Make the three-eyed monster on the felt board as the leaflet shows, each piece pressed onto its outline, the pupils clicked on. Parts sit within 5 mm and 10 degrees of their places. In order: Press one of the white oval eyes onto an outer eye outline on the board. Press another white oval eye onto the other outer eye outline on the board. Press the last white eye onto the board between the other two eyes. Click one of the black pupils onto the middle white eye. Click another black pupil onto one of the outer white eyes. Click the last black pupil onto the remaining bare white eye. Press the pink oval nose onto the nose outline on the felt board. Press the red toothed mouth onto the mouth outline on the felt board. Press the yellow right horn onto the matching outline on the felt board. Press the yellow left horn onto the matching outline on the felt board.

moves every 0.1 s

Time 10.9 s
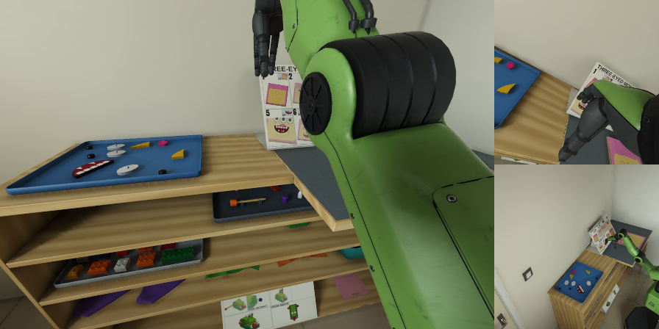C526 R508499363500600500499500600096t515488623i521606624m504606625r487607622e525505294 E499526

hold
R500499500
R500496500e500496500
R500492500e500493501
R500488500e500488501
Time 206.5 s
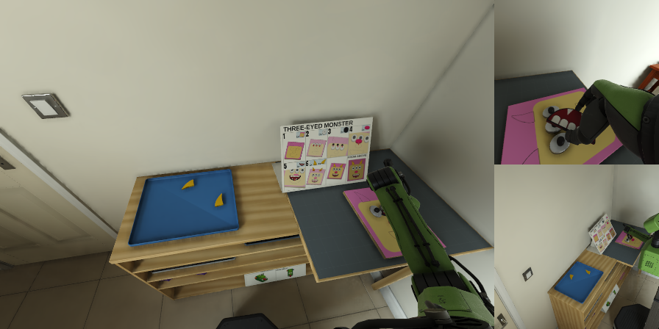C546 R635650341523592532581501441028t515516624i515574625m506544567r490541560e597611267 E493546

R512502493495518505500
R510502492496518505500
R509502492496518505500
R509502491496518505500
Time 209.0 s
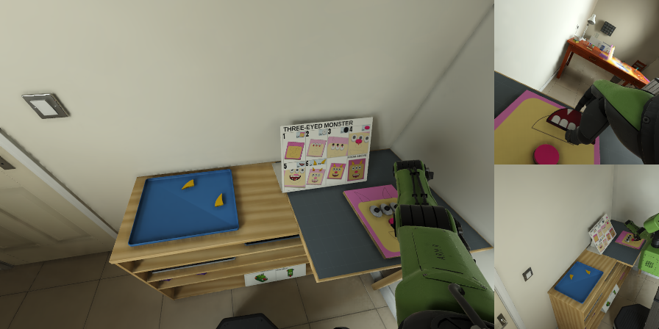C546 R643658323514599494508493401028t515515624i515574625m506544567r490541560e592594293 E493546

R511517500504492490500
R508521499505493492500
R505521500504496496500
R502518500503498498500
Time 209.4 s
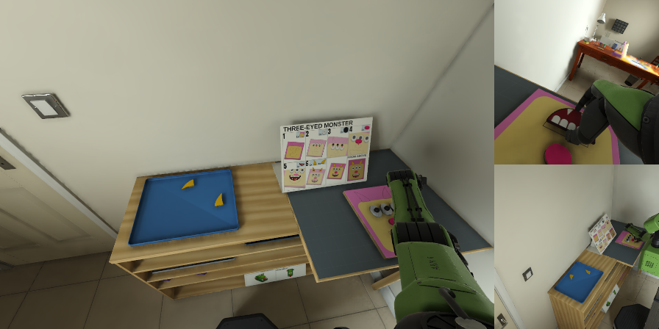C546 R647666323525597502517497401028t515515624i515574625m506544567r490541560e591601288 E493546

R500513501502499500500
R499508500
R500502500501500500500
hold
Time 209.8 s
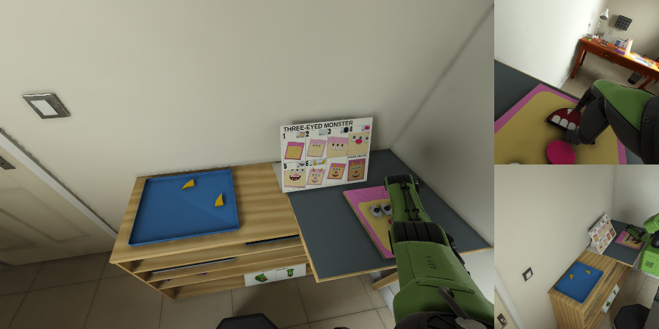C546 R647669323525597504517499402028t515516624i515575625m506544567r490541560e591601289 E493546

R500501500
Rt500504500i501495500m500500499r500500499
R500500499t500501500i500498500m500500499
R500499499t500499500i500501500m500500501r500500501
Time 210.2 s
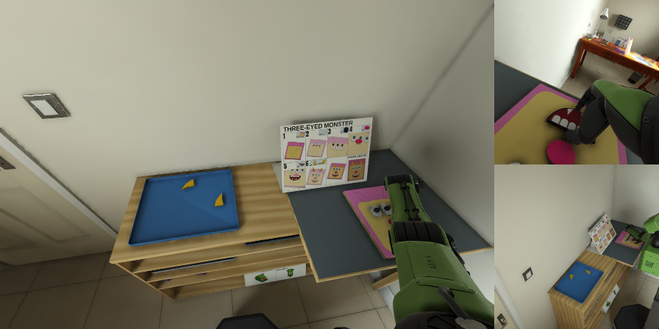C546 R647669323525597504517500402029t515516624i515575626m506544566r490541559e591601289 E493546

R500499500t500497500i500502500m500500501r500500501
R499498501t500496500i500503500
R499495501t500495500i500503500
R499492501499500500500t500498500
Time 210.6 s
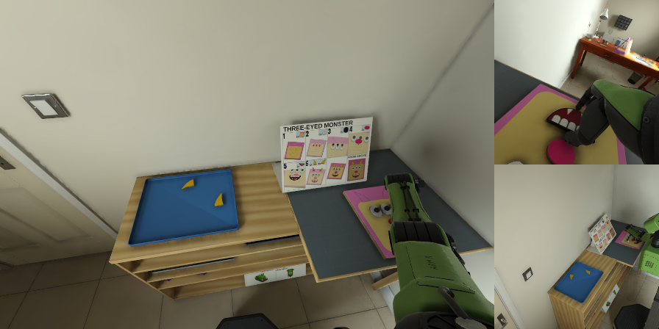C546 R647669323525597504517499402034t515512624i515578626m506544567r490541560e591601288 E493546

R501491499
R501492498499500500500i500502500m500500502r500499502
R501495498i500502500m500500504r500499504
Rm500500505r500499504
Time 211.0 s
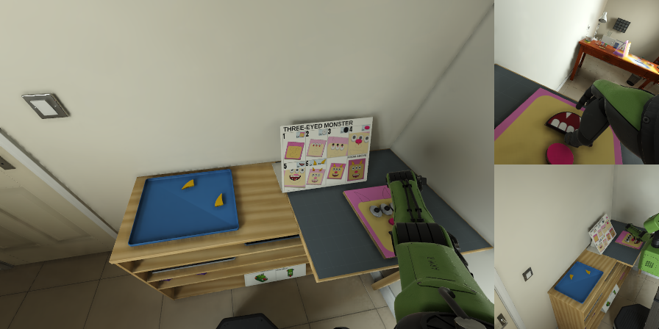C546 R647666323526597502517498402036t515511624i515581625m506544569r490541562e592601288 E493546

Rm500500504r500500503
Rm500500503r500500502
Rt500505500i500496500m500500502r500500502
Rt500512500i500488500
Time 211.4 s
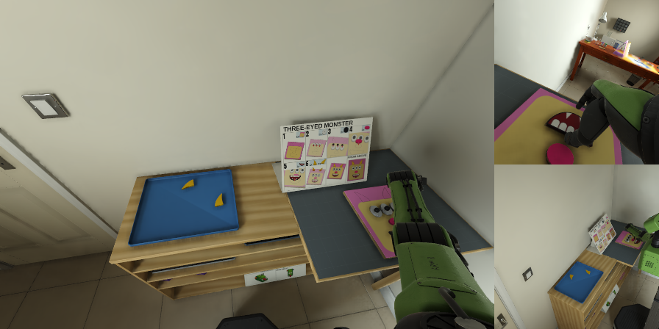C546 R647666323526597502517498402035t515512624i515580626m506543574r490540566e592601288 E493546

R499500500500500500500t500512500i500488500
Rt500511500
Rt500502500i500495500
Rt500502500
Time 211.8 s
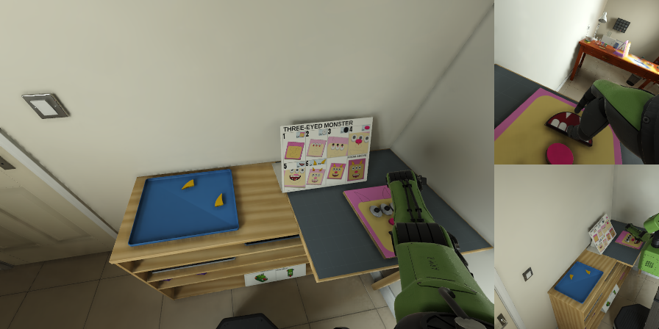C546 R647666323526597502517498402016t515525624i515569626m506543574r490540566e592601288 E493546

Ri500496499
Rt501511498i501488497m500500498r500500498
Rt500501500i500497500m499500500r500500499
Rt501508498i501493498m500500499r500500498
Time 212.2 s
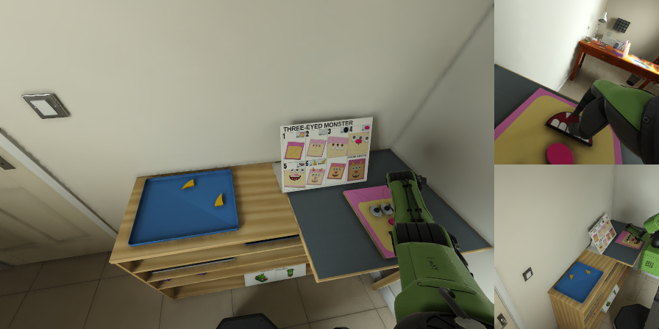C546 R647666323525597502517498402006t515531623i516560624m506543573r490540565e592601288 E493546

Rt500497501i499506501m500500501r500500501
hold
hold
hold
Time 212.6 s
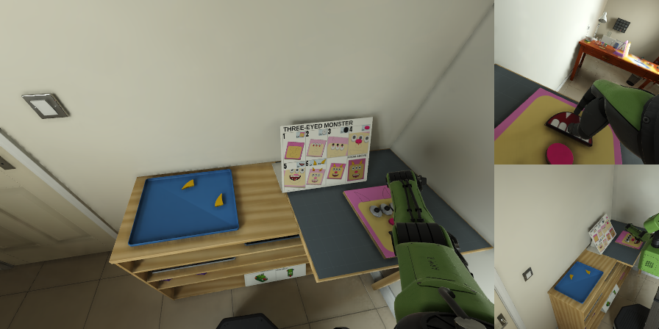C546 R647666323525597502517498402012t515528624i515565625m506544574r490540566e592601288 E493546

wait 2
R500500500
R500503500
R500506500501500500500
R501510499
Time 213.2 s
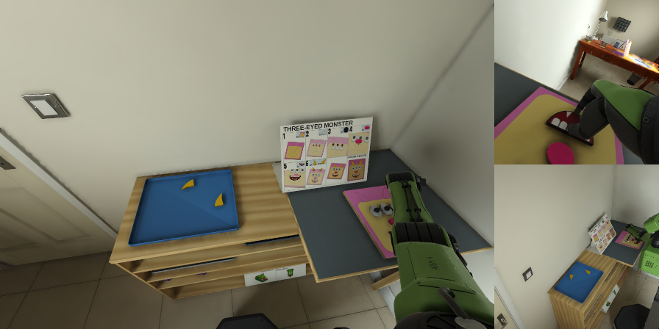C546 R647667323526597503517499402011t515528624i515565625m506544574r490540566e591601288 E493546

R502510497501500500500
R501510497
R501510497t500498501
R501510497
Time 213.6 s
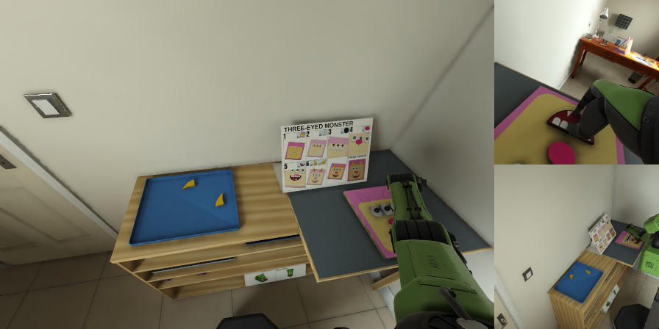C546 R648667324526597505517500401011t515529624i515566625m506544574r490540566e592600290 E493546

Ri500501501
R501509497t501492501i500506501
R500502498498500500500t501483500i500515500
R499493499497500500500t501481500i500517500
R499485500497500499500t500482500i500514500
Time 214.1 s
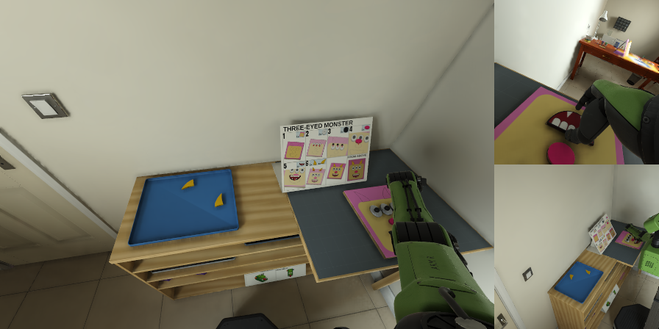C546 R647666323525597502517498402033t516513624i515580625m506543574r490540566e591601288 E493546

R499477500498500498500t500497500i500502500
R499474502500497496500t500504500i500497500
R501474506502493494500i500496500
R501479507504490491500i500497500
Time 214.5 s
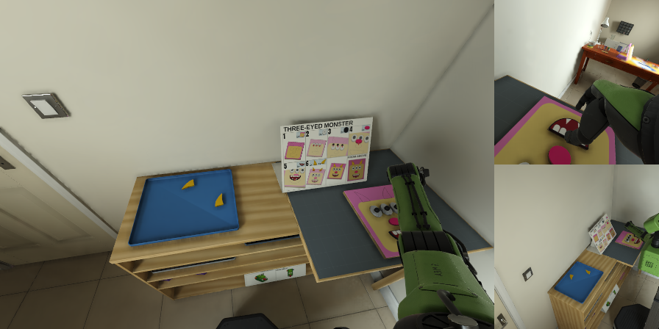C546 R648655325532595505523497403031t516515624i515579625m506543574r490540566e594603284 E493546

R498485506505488490500
R491492501505487489500t499501500
R486496497505486489500
R481500492505486490500
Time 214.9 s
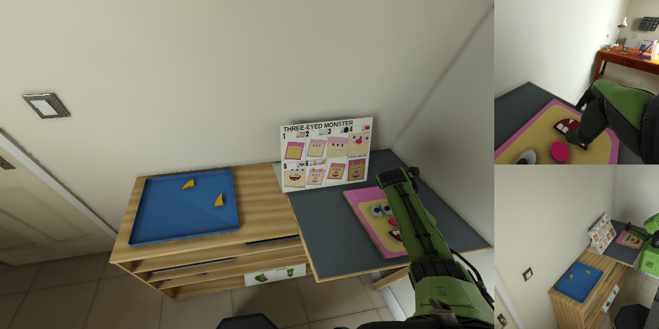C546 R644652326544588519541499409030t515516624i515578625m506543574r490540566e597609271 E493546

R479501488505486492500
R475502484505487493500
R472502480506487494500
R468501475505487495500
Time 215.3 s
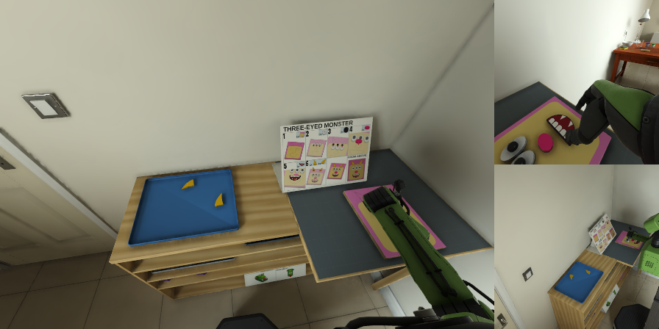C546 R634652319547581534558501418030t515516624i515578625m506543574r490540566e601612253 E493546

R466500470505487497500
R464501466504487499500
R464502464503489501500
R466508466501493504500
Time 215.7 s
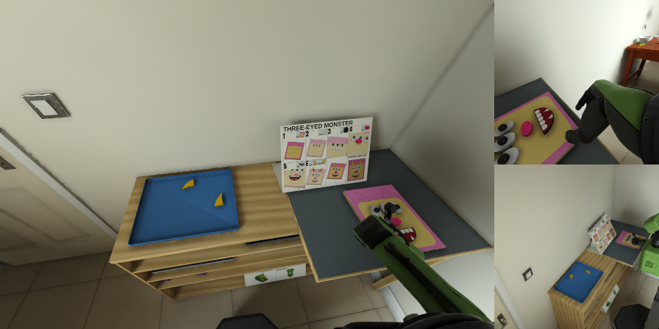C546 R619653306541578546571504430030t515516624i515578625m506543574r490540566e605609236 E493546

R469514469499496506500
R478518478498499507500
R487518488498501505500
R494512496498502503500
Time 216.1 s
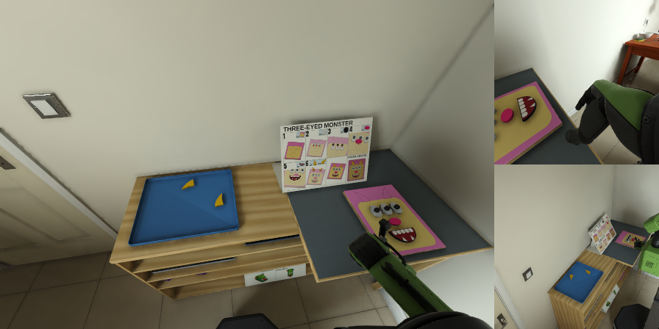C546 R611659297534582545571509430030t515516624i515578625m506543574r490540566e603611227 E493546

R498505500
hold
hold
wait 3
R500501500
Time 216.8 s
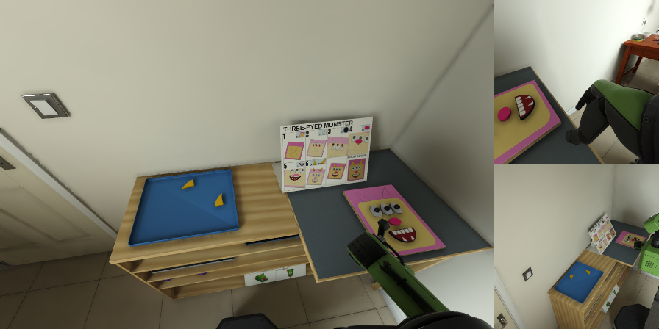C546 R611660297534583544571508430030t515516624i515578625m506543574r490540566e602612227 E493546

hold
R500500500
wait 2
B500500502
B500500508
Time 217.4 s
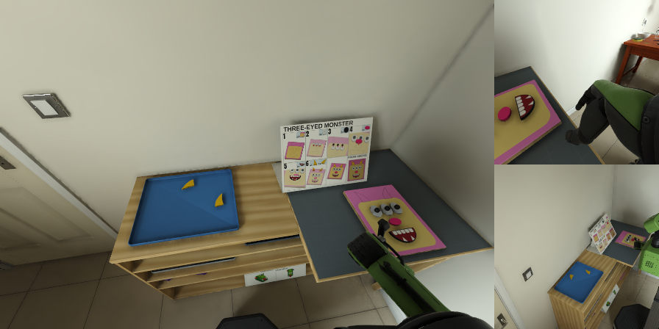C546 R611660297534583544571508430030t515516624i515578625m506543574r490540566e602612227 E493546

B500500517
B500500527
R499500501 B500500536
B500500545
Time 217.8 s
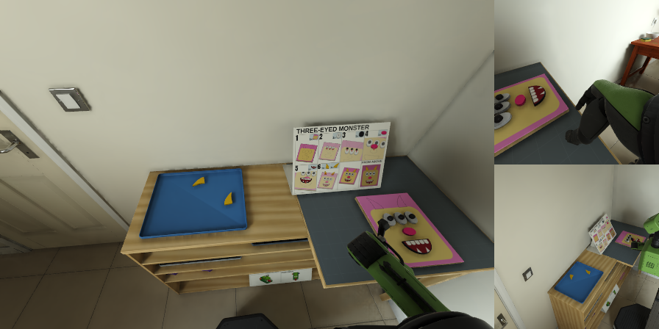C546 R611660298534583544571509430030t515516624i515578625m506543574r490540566e602612226 E493546

R499500501500500500500 B500500553
B500500560
B500500566
B500500572
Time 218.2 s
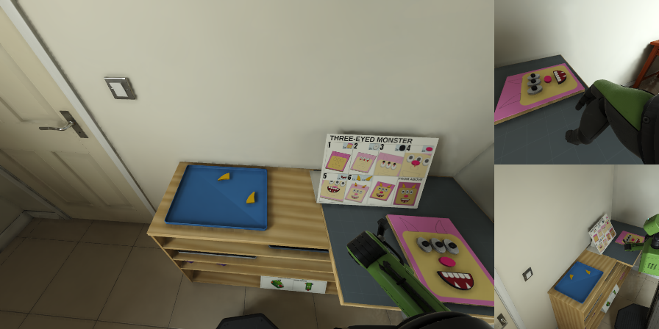C546 R611660298534583544571509430030t515516624i515578625m506543574r490540566e602612225 E493546

B500500577
B500500581
B500500584
R499500501 B500500586
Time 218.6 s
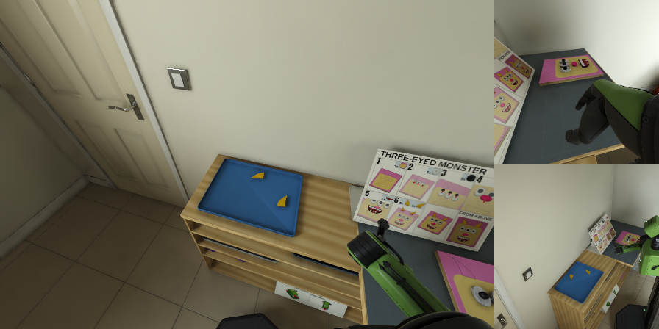C546 R611660298534583544571509430030t515516624i515578625m506543574r490540566e602612224 E493546

B500500587
B500500588
B500500586
B500500585
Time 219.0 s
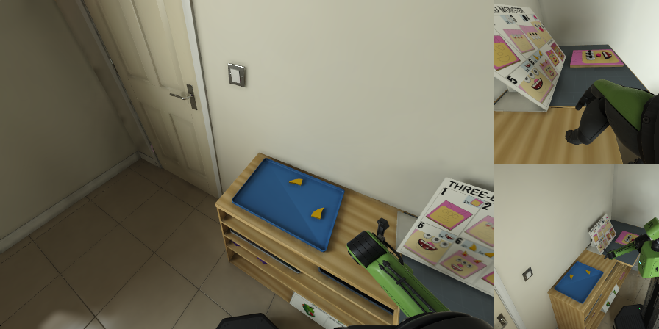C546 R611660298534583544571509430030t515516624i515578625m506543574r490540566e602612225 E493546

B500500580
B500500576
B500500571
B500500566
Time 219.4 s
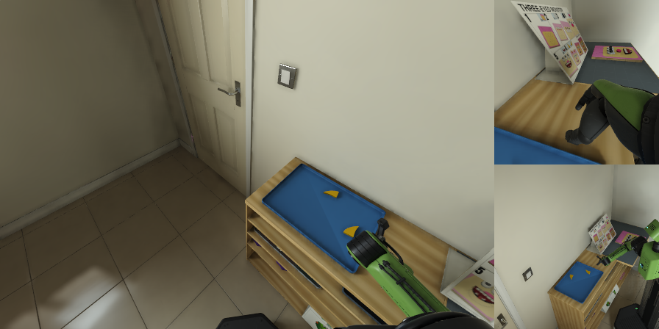C546 R611660298534583544571509430030t515516624i515578625m506543574r490540566e602612225 E493546

R500500499 B500500558
B500500551
B500500543
B500500535
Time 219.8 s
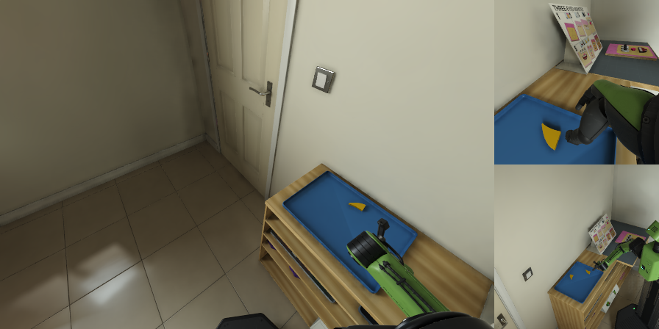C546 R611660298534583544571509430030t515516624i515578625m506543574r490540566e602612226 E493546

B500500525
B500500516
R500500499
hold
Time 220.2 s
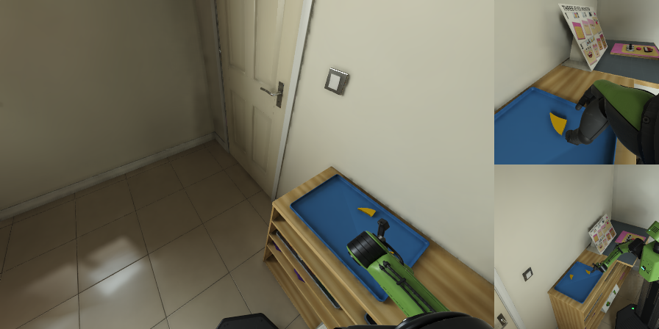C546 R611660298534583544571509430030t515516624i515578625m506543574r490540566e602612227 E493546

R500500499
hold
hold
hold
R504504505498501500500
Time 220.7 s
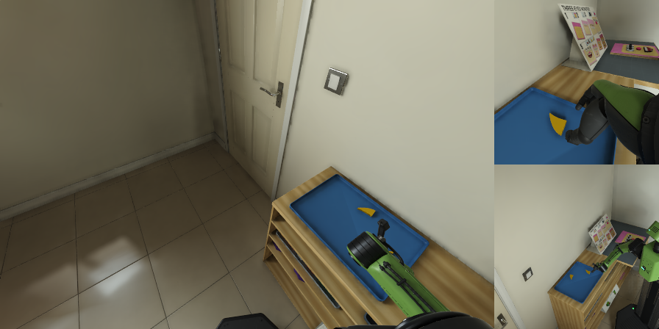C546 R611660298534583544571509430030t515516624i515578625m506543574r490540566e602612227 E493546

R510508511496502500500
R514515517493503501500
R514519519490504503500
R510520514491505504500
